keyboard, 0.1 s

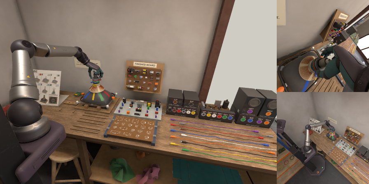R -334 454 1111, -1 100 0, 96 1 27, 54, tips 15 12 124, 24 81 125, 6 81 125, -10 40 65, -21 39 59. Base. Camera 708, 1 46 89, 100 -3 0

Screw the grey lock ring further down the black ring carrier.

> q11
